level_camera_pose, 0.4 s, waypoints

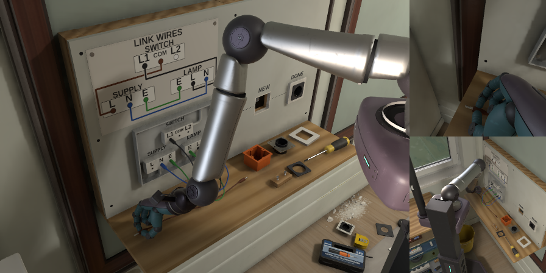R -167 775 659, -39 87 -32, -63 0 78, 0, tips 18 36 105, 19 55 107, 7 44 64, -10 41 58, -21 41 52. Base. Camera 802, 0 57 82, 100 0 0
R458694415461587468437500578000t500500500i500500500m500500500r500500500l500500500 B500500500

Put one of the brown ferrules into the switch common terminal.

R457691414460586469437499578000t500506497i501495497m500501499r499501499l500501499
